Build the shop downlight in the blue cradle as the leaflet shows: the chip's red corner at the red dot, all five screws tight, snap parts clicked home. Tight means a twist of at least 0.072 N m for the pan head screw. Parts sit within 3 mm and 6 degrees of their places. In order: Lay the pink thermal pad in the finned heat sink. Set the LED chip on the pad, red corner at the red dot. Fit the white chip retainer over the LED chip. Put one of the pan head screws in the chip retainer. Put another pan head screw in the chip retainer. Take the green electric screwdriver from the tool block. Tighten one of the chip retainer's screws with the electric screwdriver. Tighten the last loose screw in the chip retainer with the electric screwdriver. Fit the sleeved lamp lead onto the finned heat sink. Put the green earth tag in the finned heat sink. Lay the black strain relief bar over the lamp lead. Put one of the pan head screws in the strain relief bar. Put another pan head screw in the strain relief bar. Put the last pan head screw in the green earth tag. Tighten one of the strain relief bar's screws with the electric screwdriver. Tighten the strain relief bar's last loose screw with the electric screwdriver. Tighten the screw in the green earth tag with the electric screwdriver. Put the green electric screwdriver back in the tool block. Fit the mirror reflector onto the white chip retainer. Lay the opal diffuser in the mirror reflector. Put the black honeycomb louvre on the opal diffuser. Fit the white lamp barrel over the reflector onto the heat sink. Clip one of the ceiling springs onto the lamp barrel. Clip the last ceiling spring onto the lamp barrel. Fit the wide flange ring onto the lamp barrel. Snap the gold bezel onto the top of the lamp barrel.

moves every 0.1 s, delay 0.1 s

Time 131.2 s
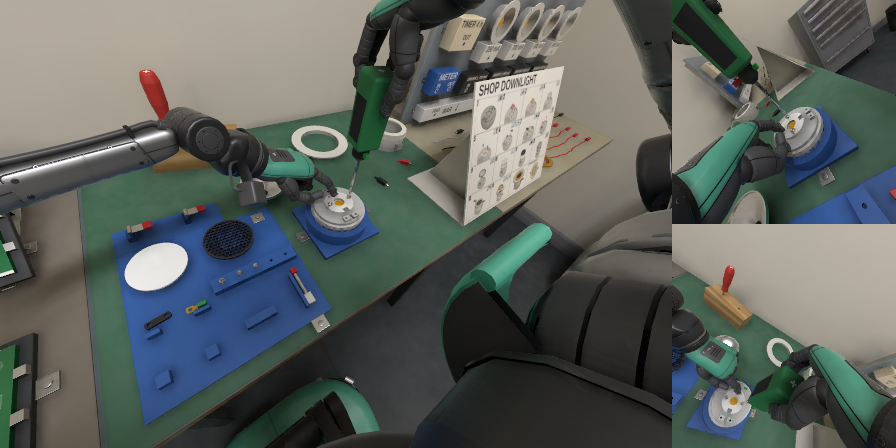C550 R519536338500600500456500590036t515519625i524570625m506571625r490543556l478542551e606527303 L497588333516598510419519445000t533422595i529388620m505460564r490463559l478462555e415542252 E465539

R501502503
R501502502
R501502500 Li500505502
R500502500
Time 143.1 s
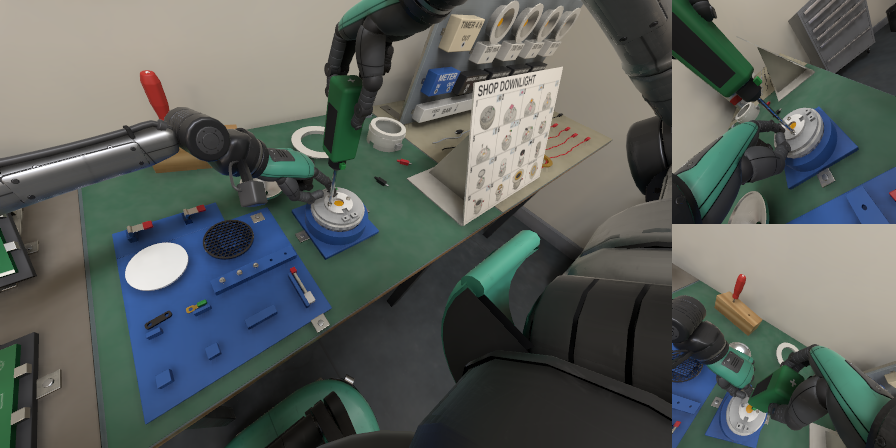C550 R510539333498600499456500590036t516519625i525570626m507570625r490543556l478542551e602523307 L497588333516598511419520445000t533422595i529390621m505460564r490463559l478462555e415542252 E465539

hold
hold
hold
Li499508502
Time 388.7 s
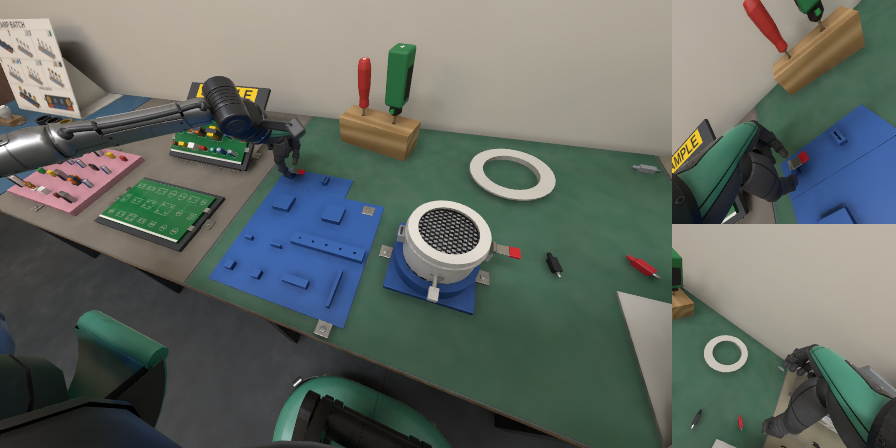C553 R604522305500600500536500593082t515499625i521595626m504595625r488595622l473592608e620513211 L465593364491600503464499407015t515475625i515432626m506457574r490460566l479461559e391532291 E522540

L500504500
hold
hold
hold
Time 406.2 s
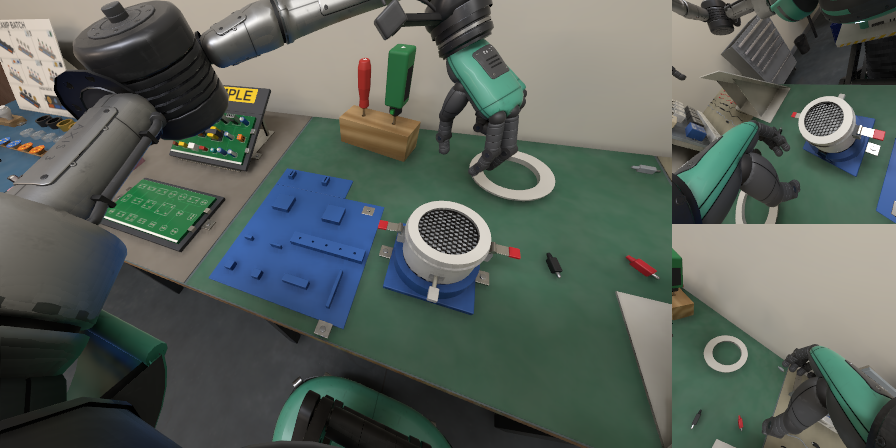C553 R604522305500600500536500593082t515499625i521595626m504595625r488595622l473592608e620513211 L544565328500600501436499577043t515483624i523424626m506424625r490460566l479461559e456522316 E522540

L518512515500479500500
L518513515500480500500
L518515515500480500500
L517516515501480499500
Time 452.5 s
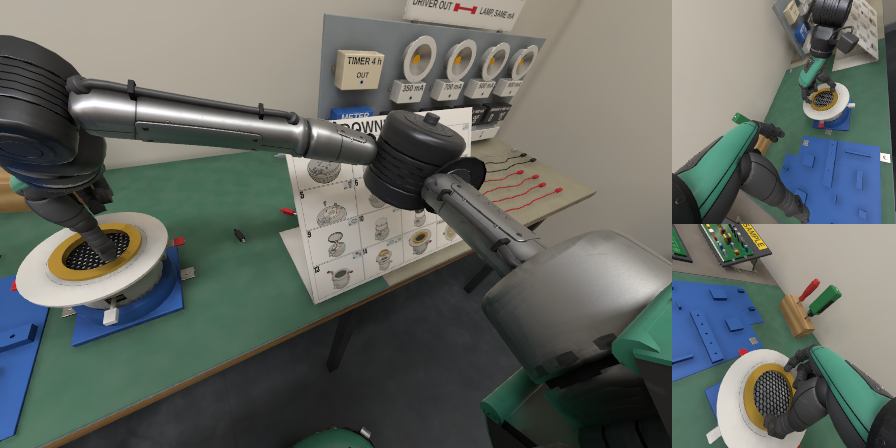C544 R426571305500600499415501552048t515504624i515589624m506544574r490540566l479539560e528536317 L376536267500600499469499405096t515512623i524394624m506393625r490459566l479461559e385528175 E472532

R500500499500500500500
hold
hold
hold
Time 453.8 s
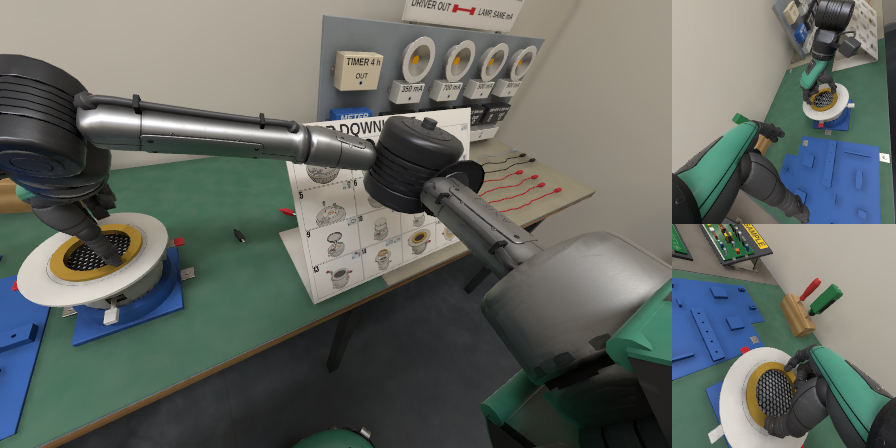C544 R425573305499600500415500552048t514503624i514589625m506544574r490540566l479539560e527538318 L376536267499600500469499405096t515512623i524394624m506393625r490459566l479461559e385528175 E472532

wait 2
R501508501i501503500
R501501501t502502501
R500495500t502501500
R500491500i501503500
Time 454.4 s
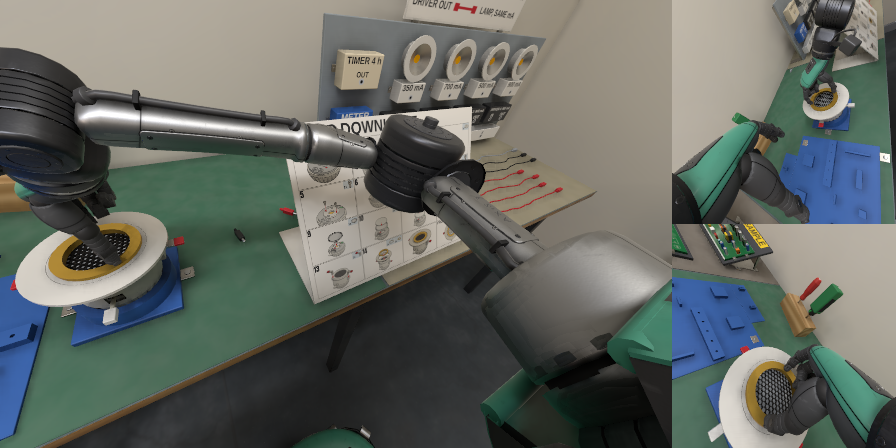C544 R426573305500600499415501552048t516504625i515589625m506544574r490540566l479539560e528537317 L376536267500600499469499405096t515512623i524394624m506393625r490459566l479461559e385528174 E472532

R500491499t499499499i500501499
Ri500499500
Ri499498500
hold
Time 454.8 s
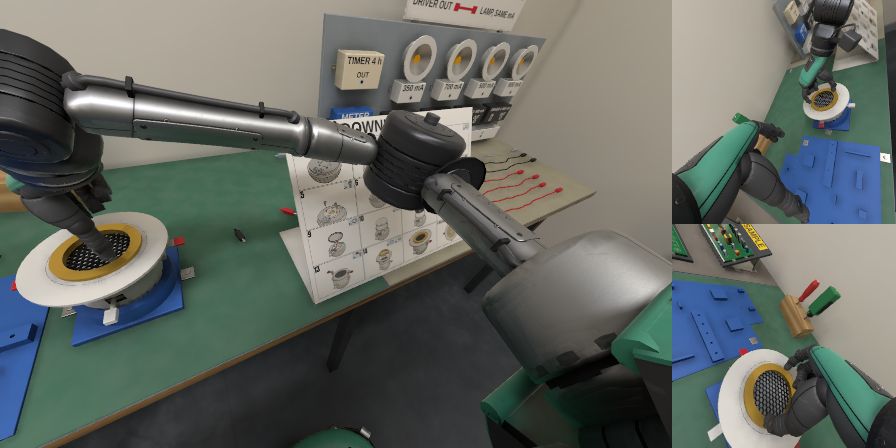C544 R426570305500600500415500552049t516504624i516591625m506544574r490540566l479539560e528536317 L376536267500600500469499405096t515512623i524394624m506393625r490459566l479461559e385528175 E472532

hold
hold
hold
R502486501
R505473503500501500500
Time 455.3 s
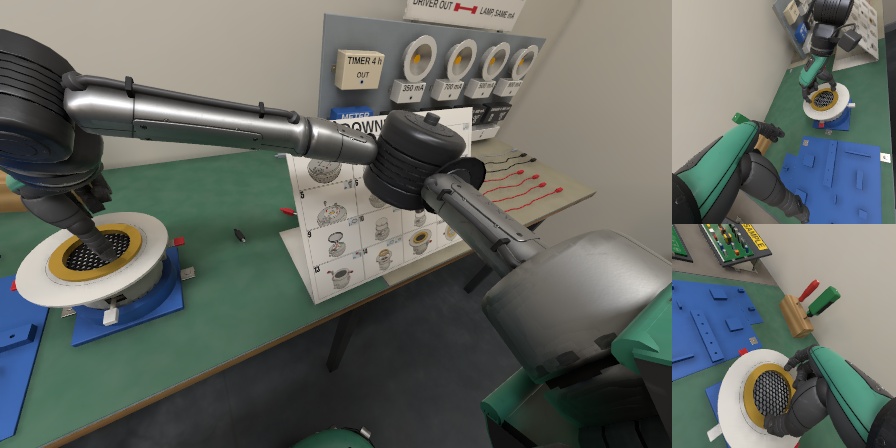C544 R426570305500600499415501552048t515504624i515590625m506544574r490540566l479539560e528536317 L376536267500600499469499405096t515512623i524394624m506393625r490459566l479461559e385528174 E472532

R514461509500503500500e510480503
R525459514500505500500e518479505
R534459520500506500500e526481506
R539463522500507499500
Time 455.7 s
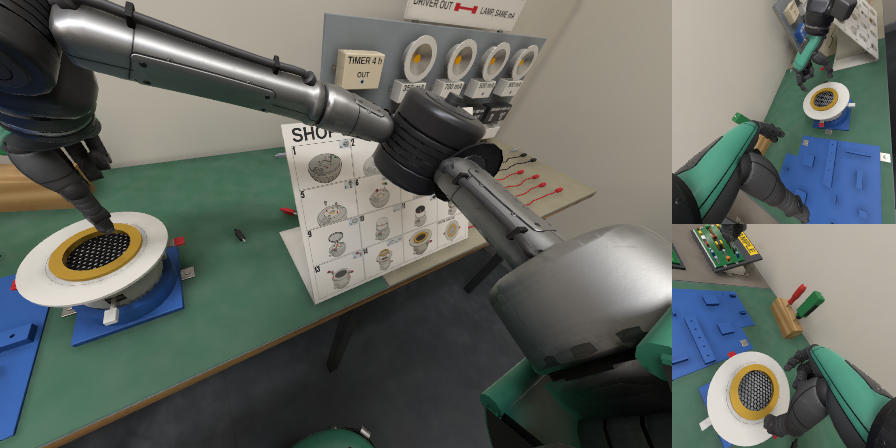C544 R433555309500600500418500557048t515503624i515590625m506544574r490540566l479539560e534528319 L376536266500600499469499405096t515513623i524394624m506393625r490459566l479461559e385528174 E472532

R542465524500507499500
R542466524500507499500
R543467525499507500500
R543468525499508500500
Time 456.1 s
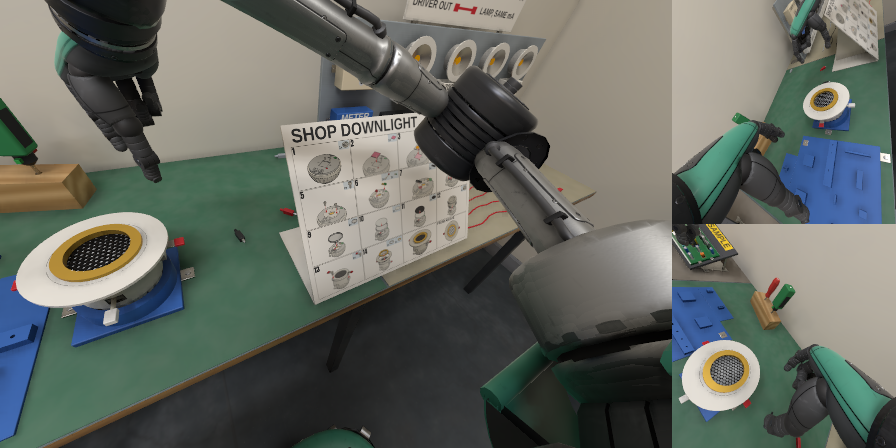C544 R447543317500600500423500563048t515503624i515590625m506544574r490540566l479539560e544525320 L376536267500600499469499405096t515512623i524394624m506393625r490459566l479461559e385528174 E472532

R545471526500508499500e533490499
R546474526500508499500e533489497
R547478527500508499500
R548481528500509499500
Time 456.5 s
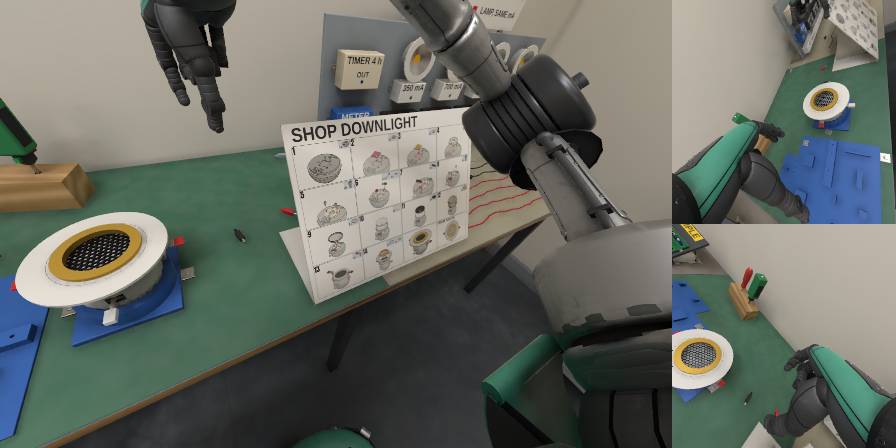C544 R467530329500600499431501573048t515503624i515590625m506544574r490540566l479539560e561521320 L376536267500600499469499405096t515512623i524394624m506393625r490459566l479461559e385528174 E472532

R549486528500509499500
R550490529500509500500
R550495529500509500500
R551498530500509499500e534503489
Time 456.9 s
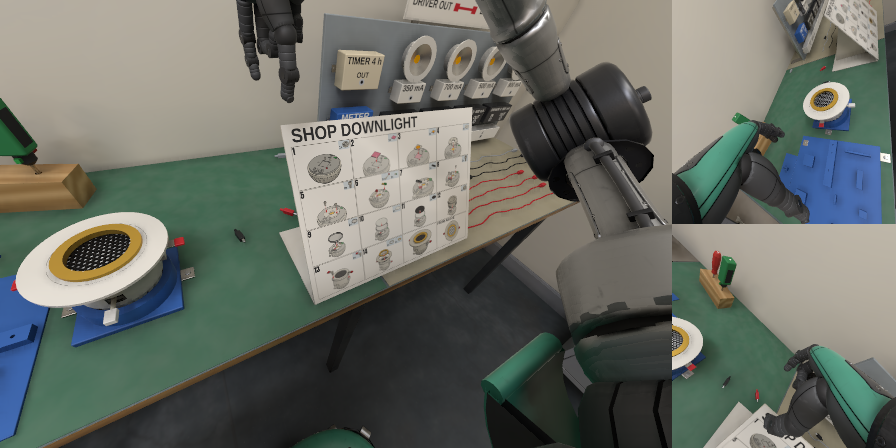C544 R487524341500600499441500581048t515503624i515590625m506544574r490540566l479539560e575522317 L376536267500600499469499405096t515512623i524394624m506393625r490459566l479461559e385528174 E472532

R550499529500509499500
R547499527500509500500
R538500522500507500500
R528500516500505499500
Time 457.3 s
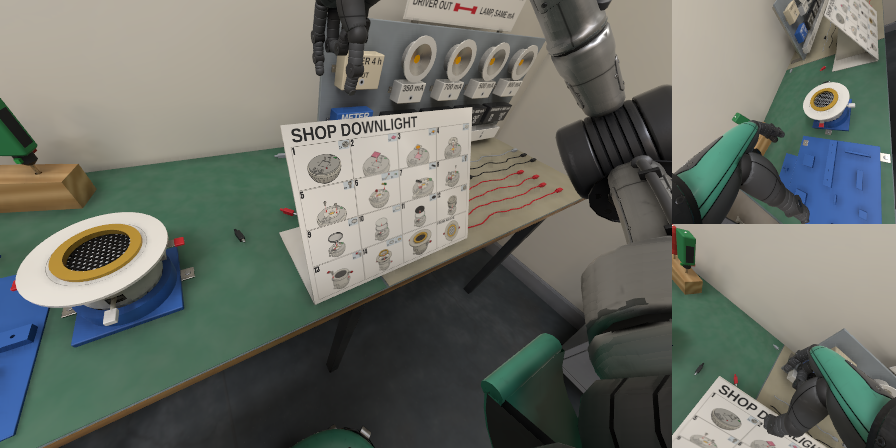C544 R505524351500600499450501587048t515503624i515590625m506544574r490540566l479539560e585524313 L376536267500600499469499405096t515512623i524394624m506393625r490459566l479461559e385528174 E472532

R515500509
hold
hold
hold
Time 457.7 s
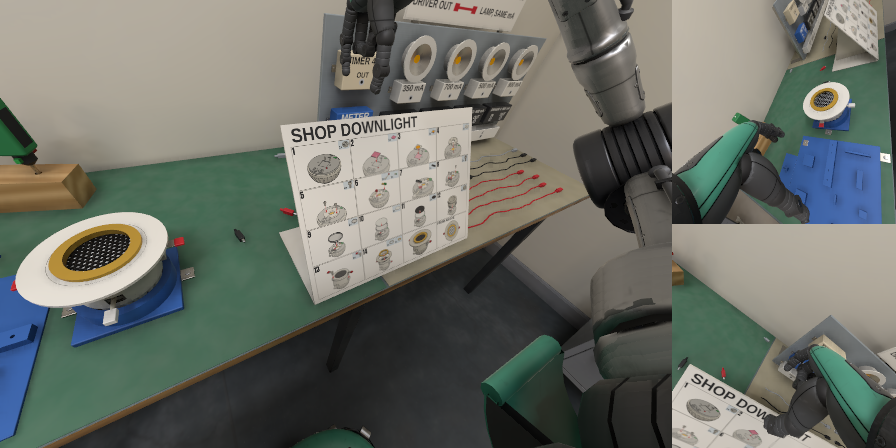C544 R512524356501600499454501589048t515503624i515590625m506544574r490540566l479539560e589525311 L376536267500600499469499405096t515512623i524394624m506393625r490459566l479461559e385528174 E472532

hold
hold
hold
hold
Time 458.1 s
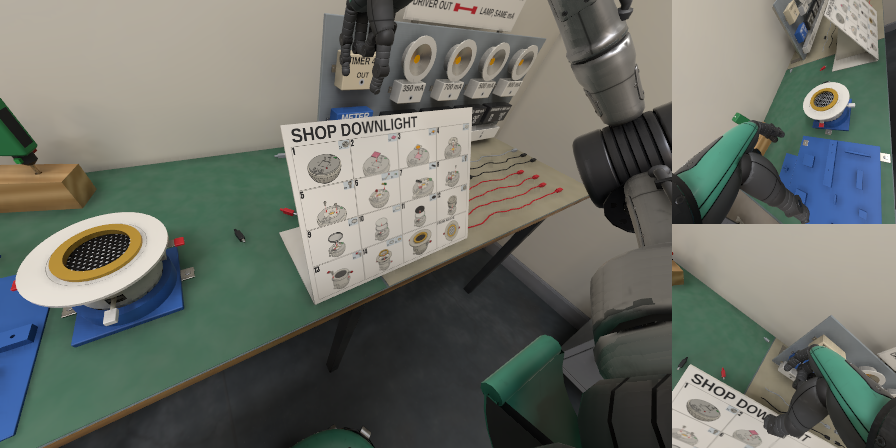C544 R512524356501600499454501589048t515503624i515590625m506544574r490540566l479539560e588525311 L376536267500600499469499405096t515512623i524394624m506393625r490459566l479461559e385528174 E472532

hold
hold
hold
hold
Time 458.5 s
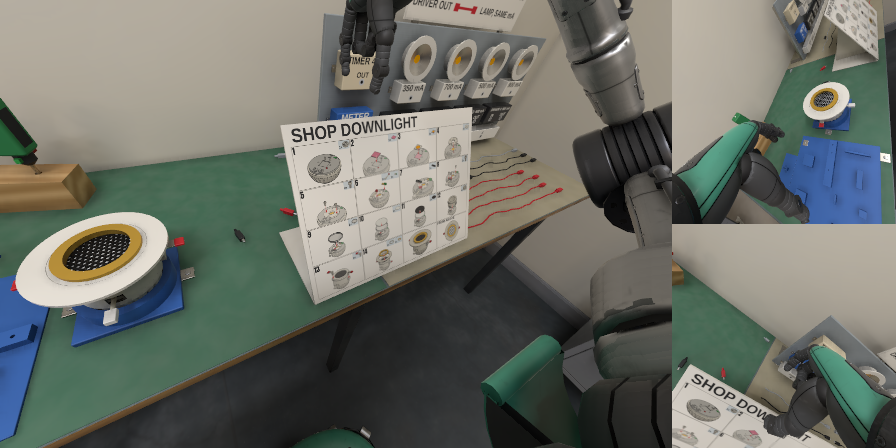C544 R512524356501600499454501589048t515503624i515590625m506544574r490540566l479539560e588525311 L376536267500600499469499405096t515512623i524394624m506393625r490459566l479461559e385528174 E472532

done
